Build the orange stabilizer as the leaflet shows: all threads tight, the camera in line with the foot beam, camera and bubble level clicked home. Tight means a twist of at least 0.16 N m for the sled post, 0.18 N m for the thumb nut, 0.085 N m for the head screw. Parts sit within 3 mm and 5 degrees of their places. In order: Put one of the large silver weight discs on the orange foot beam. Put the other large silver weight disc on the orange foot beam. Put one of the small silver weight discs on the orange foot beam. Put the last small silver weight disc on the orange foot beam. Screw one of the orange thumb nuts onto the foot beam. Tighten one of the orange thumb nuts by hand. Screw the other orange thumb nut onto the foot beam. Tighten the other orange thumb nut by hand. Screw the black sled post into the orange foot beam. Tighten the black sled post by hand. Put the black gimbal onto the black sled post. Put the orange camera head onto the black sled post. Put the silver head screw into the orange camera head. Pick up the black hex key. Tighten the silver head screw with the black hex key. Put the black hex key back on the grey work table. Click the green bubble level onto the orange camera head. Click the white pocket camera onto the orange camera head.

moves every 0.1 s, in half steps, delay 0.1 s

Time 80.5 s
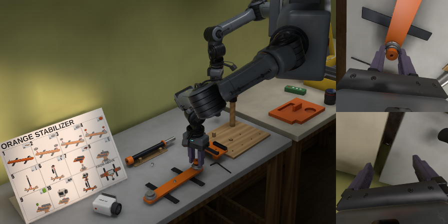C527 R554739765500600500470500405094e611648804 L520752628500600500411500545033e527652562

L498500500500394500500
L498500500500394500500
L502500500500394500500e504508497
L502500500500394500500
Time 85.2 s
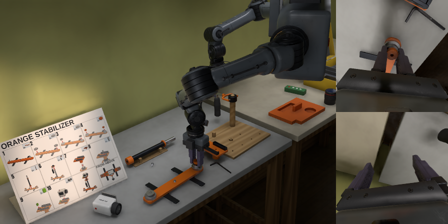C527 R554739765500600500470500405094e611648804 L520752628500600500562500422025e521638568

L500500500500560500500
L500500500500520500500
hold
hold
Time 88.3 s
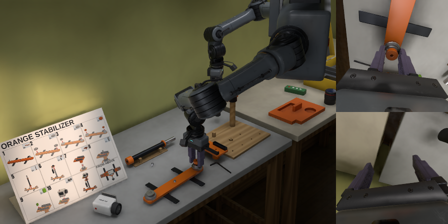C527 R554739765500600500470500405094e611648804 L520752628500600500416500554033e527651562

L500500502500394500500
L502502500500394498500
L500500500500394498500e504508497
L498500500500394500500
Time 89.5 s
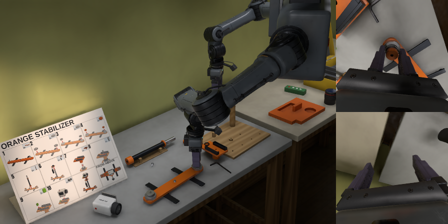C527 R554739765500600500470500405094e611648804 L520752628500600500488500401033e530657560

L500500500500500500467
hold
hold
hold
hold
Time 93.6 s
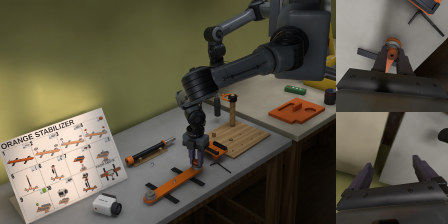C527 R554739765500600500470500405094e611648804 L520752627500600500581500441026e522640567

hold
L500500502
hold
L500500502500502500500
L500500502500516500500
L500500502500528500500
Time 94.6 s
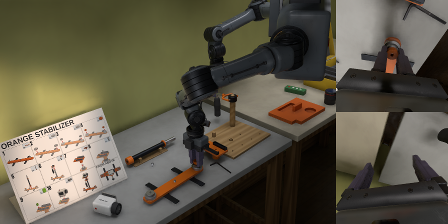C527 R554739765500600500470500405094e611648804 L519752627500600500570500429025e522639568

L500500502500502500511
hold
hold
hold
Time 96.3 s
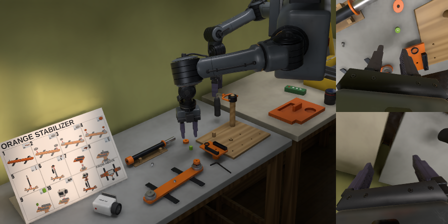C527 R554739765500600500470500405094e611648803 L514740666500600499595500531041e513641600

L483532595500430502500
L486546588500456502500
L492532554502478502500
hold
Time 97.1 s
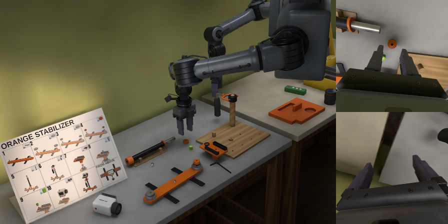C527 R554739765500600500470500405094e611648803 L511747684500600500576500565041e515649617

L500530498
L500558500
L502556502
L500540500
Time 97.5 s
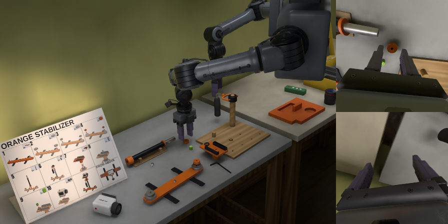C527 R554739765500600500470500405094e611648803 L511757684500600500577500564041e516654619

L498528498
L500520500
hold
L500502500
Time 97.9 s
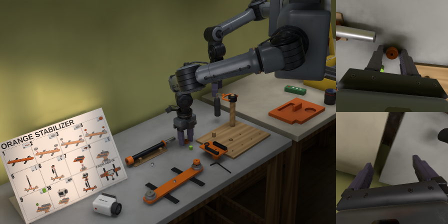C527 R554739765500600500470500405094e611648803 L511761683500600500577500564041e517657620

L500500500500500500460
hold
hold
hold
hold
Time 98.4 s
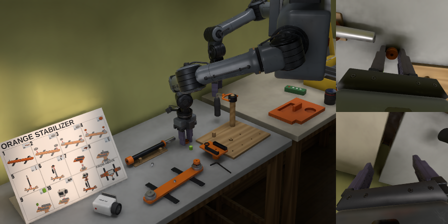C527 R554739765500600500470500405094e611648803 L511761684500600500577500564026e517657620

hold
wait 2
L500470500
L497438496500494500500e487462484
L491418483500468500500e484454470
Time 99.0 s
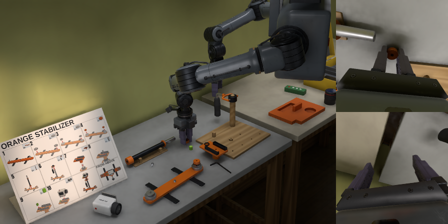C527 R554739765500600500470500405094e611648804 L511757684500600500576500565026e516652618

L488408470500438500500e484446458
L487402462500418500500e485428454
L486402456500408498500e488408457
Re500502500 L483404454500404498500e495396460
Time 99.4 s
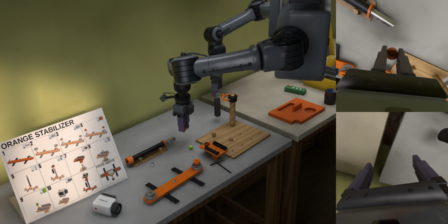C527 R554739765500600500470500405094e611648804 L508733675499600501526499597026e512636607

L483406450498402498500e503400461
L481414444500402498500e511412449
L478426439500404498500e515428440
L477444429500404498500e517456438
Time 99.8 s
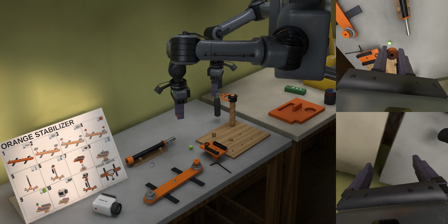C527 R554739765500600500470500405094e611648804 L504716665499600501461499592026e514617596

L471460422500402498500e520466431
L467478409500402500500e523476429
L465490401498404500500e524498422
L465498399500404500500e526514422
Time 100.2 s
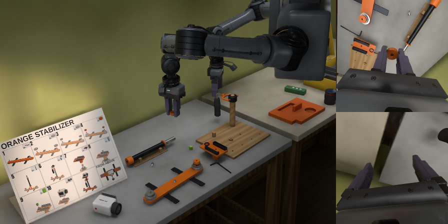C527 R554739765500600500470500405094e611648804 L497708646500600500409500541026e519613579

L464500397500404500500e530518421
L462500397500402500500e532516429
L462502397500402500500e533514437
L465510401500404500500
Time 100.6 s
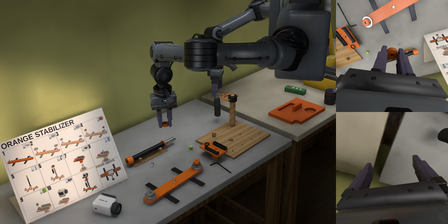C527 R554739765500600500470500405094e611648804 L489708623500600500406500467026e526616562

L468520406500404500500
L470536414498404500500
L471550422500404500500
L475566429500404500500e509532484
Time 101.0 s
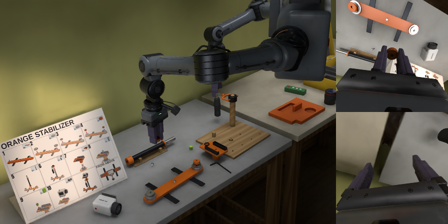C527 R554739765500600500470500405094e611648804 L481714603500600500454500411026e531624553

L478578435500404500500e504532491
L479584441500404502500e504546491
L481586444500410500500
L486580460500438500500
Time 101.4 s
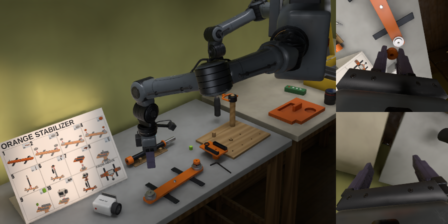C527 R554739765500600500470500405094e611648804 L476732589501600500527500404026e531633552

L492566481498468502500
L497538494498488502500
hold
hold
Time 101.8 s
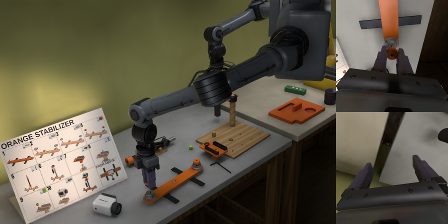C527 R554739765500600500470500405094e611648804 L475744584500600500548500412026e530637554

hold
L500524502
L500544502
L502536502
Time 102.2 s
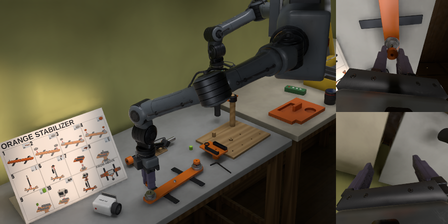C527 R554739765500600500470500405094e611648803 L475748585500600500548500412026e529640555

L500514500
L500506500
L500504500
L500504502
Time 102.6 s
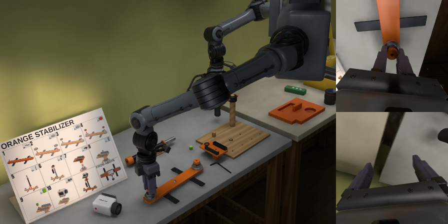C527 R554739765500600500470500405094e611648803 L475751585500600500548500412026e529641556

hold
hold
L500502502500542500500e495490505
L500502502500586500500
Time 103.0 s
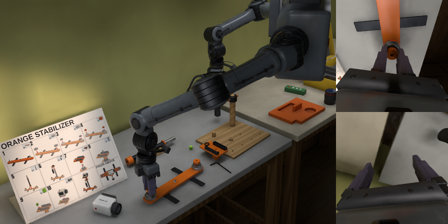C527 R554739765500600500470500405094e611648803 L474751584500600500536500407026e529640556

L500502502500600500500
L500502502500602500500e495484507
L500502502500602500500
L500502502500600500500e498498502
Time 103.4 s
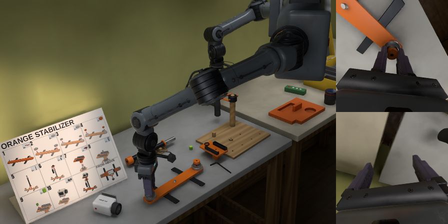C527 R554739765500600500470500405094e611648803 L474751585500600500459500409026e527637557

L500502502500600500500e504506497
L500502500500600500500
L500502500500600500500e500502500
L500502500500602500500
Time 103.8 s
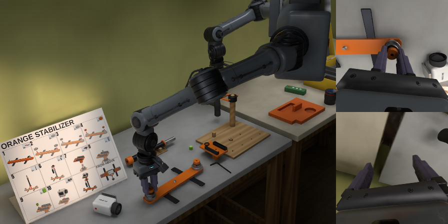C527 R554739765500600500470500405094e611648804 L475751585500600500407500463026e528637557

L500502500500602500500e500504500
L500502500500600500500
L500502500500600500500e502500500
L500502500500602500500
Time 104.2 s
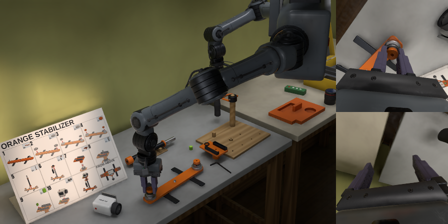C527 R554739765500600500470500405094e611648803 L475751585500600500408500540026e528637557

L500502500500602500500e500504500
L500502500500600500500
L500502500500600500500e498504500
L500502500500600500500
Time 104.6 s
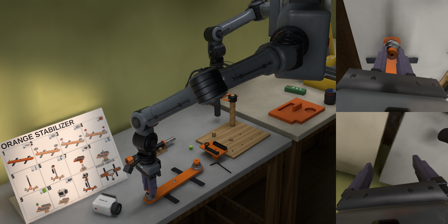C527 R554739765500600500470500405094e611648803 L475751585500600500463500593026e528637557

L500502500500602500500e500504500
L500502502500602500500
L500502502500600500500e502502500
L500502502500600500500
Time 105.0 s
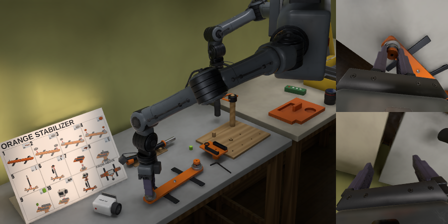C527 R554739765500600500470500405094e611648803 L475751585500600500539500592026e528638557

L500502502500602500500e502500500
L500502502500602500500
L500502502500600500500e500504500
L500502502500600500500
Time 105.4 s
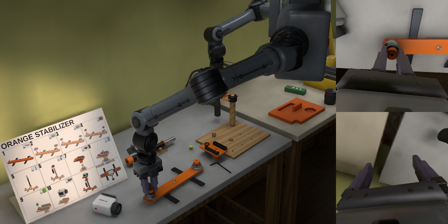C527 R554739765500600500470500405094e611648804 L475751584500600500593500538026e528638557

L500502502500600500500
L500502502500602500500
L500502502500602500500
L500502502500594500500
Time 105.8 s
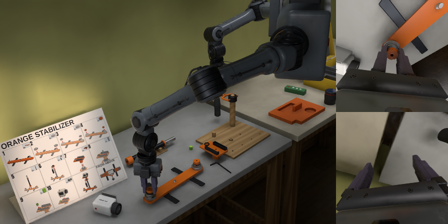C527 R554739765500600500470500405094e611648803 L475751584500600500592500461026e527635558

L500500502500558500500
hold
hold
hold
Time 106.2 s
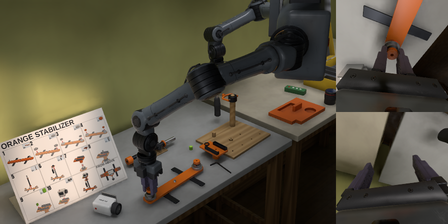C527 R554739765500600500470500405094e611648803 L475751584500600500579500439026e526634559

L500500502500500500510
L500500502500500500507
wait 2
L500500498500476500500
L500500498500432500500
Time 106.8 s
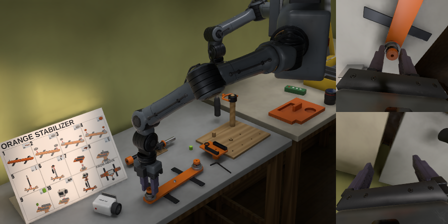C527 R554739765500600500470500405094e611648804 L475751585500600500581500441035e526634559

L500502500500402500500e503512495
L500502500500394500500
L498500500500394500500
L500500498500394500500
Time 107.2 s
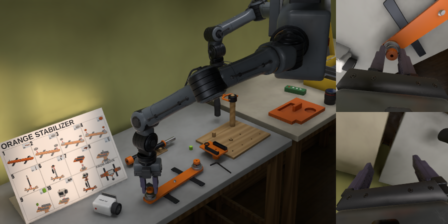C527 R554739765500600500470500405094e611648803 L474751585500600500599500511033e527638557

L502500500500394500500
L502500500500394500500
L500500500500394500500
L500500500500394500500e505512495
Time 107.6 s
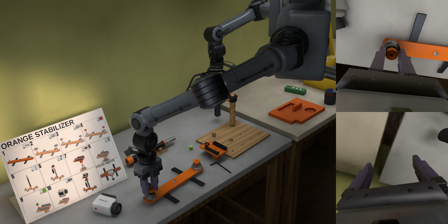C527 R554739765500600500470500405094e611648803 L475751585500600500560500580033e529641556

L498500500500394500500
L498500500500394500500
L500500500500394500500
L502500500500394500500e502508498
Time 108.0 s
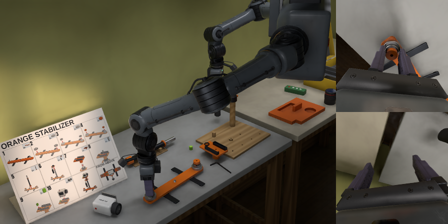C527 R554739765500600500470500405094e611648803 L474751585500600500482500598033e530645555

L500500500500394500500
L500500502500396500500
L502500500500394500500
L500500500500394500500
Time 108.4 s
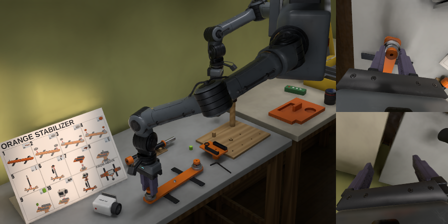C527 R554739765500600500470500405094e611648804 L475751585500600500416500554033e532647554

L500500500500394500500
L500500500500394500500
L500500500500394500500e502506500
L500502500500394498500
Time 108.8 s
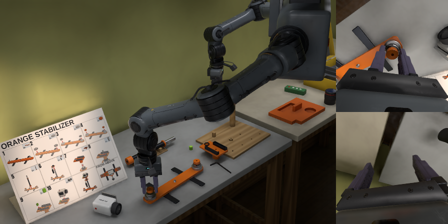C527 R554739765500600500470500405094e611648803 L475751585500600500403500475033e533649553

L498500500500394500500
L500500500500394500500
L502500500500394500500
L500500500500394500500
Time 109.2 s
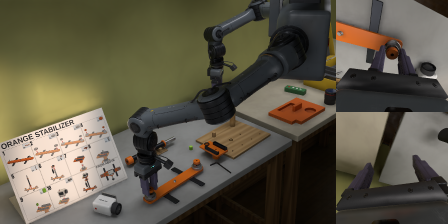C527 R554739765500600500470500405094e611648803 L475751585500600500453500412033e534652553

L500500500502394500500e502506500
L500500500500394500500
L498500500500420500500
L500502502500462500500
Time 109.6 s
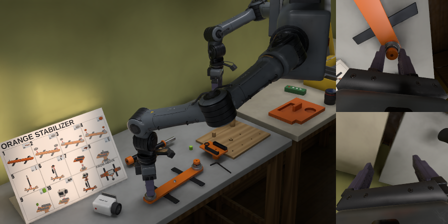C527 R554739765500600500470500405094e611648803 L475751585500600500530500405033e534654553

hold
hold
hold
L500498500500500500467
hold
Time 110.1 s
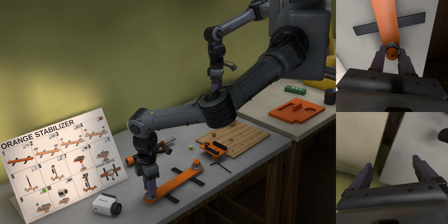C527 R554739765500600500470500405094e611648803 L475751585500600500539500408033e534655553

hold
hold
hold
hold
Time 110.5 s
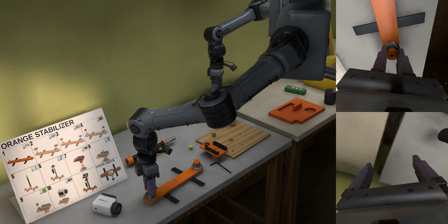C527 R554739765500600500470500405094e611648803 L475751585500600500539500408026e534654553

L500502500500526500500
L500502500500568500500
L500502500500594500500
L500502500500602500500
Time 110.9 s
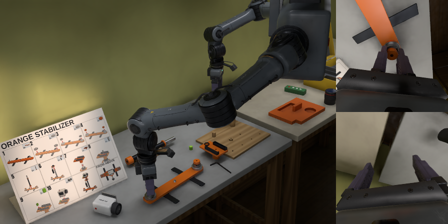C527 R554739765500600500470500405094e611648803 L475751585500600500496500400026e534654553

L498502500500604500500e494484501
L498502500500604500500
L500502502500606500500
L500502502500606500500
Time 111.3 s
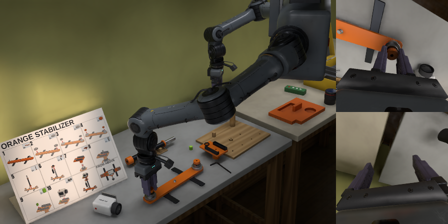C527 R554739765500600500470500405094e611648803 L475751584500600500418500443026e533651553

L500502502500604500500
L500502502500604500500
L500502502500604500500e493484503
L500502502500604500500
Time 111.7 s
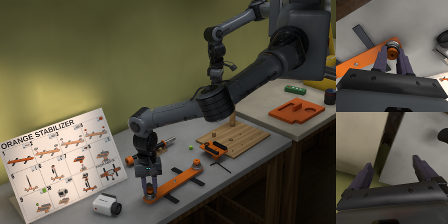C527 R554739765500600500470500405094e611648803 L474751584500600500400500509026e532648554

L500502502500604500500
L500502502500604500500
L500502502500604500500
L502502502500604500500
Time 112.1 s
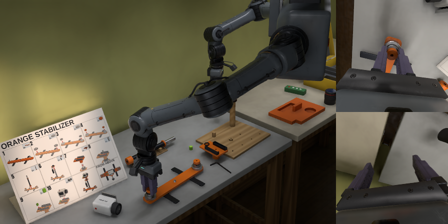C527 R554739765500600500470500405094e611648803 L474751585500600500438500578026e531646554

L502502502500604500500e491482506
L502502502500604500500
L502502502500604500500
L502502502500604500500
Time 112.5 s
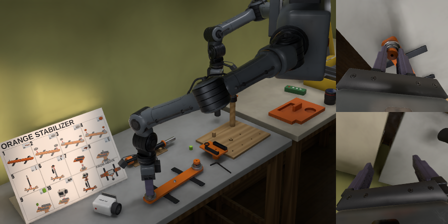C527 R554739765500600500470500405094e611648803 L474751585500600500513500599026e529642555

L502500500500606500500
L502502500500604500500
L502502500500604500500
L502502500500604500500
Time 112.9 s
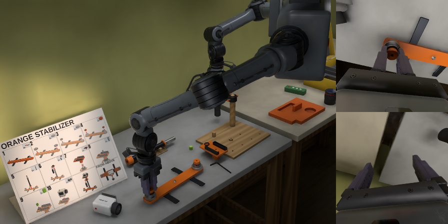C527 R554739765500600500470500405094e611648804 L474751585500600500581500558026e528640556

L502502500500604500500e492478510
L502502500500604500500
L500502500500604500500
L500502500500604500500
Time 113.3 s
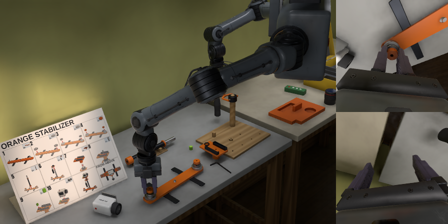C527 R554739765500600500470500405094e611648803 L475751585500600500598500482026e527636558

L500500498500580500500
L500500498500536500500
hold
hold
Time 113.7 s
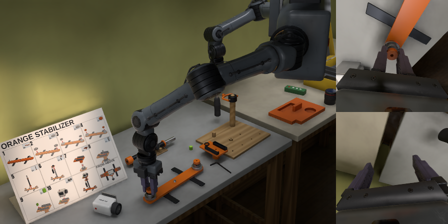C527 R554739765500600500470500405094e611648803 L475751585500600500585500448026e526634559

L500500500500500500510
L500500500500500500507
hold
hold
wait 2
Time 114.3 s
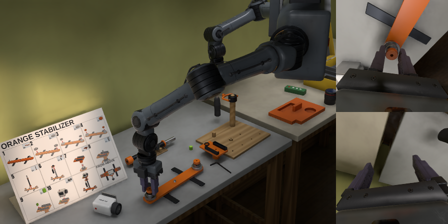C527 R554739765500600500470500405094e611648803 L475751585500600500585500448033e526634559

L500500500500492500500
L500500500500454500500
L500500500500414500500
L500502498500398500500
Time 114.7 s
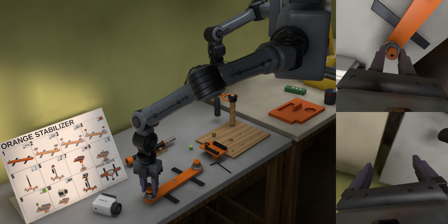C527 R554739765500600500470500405094e611648803 L475751585500600500598500480033e527636558

L500500500500394500500
L500500502500394500500
L500500500498394500500
L500500498500394500500e503510495
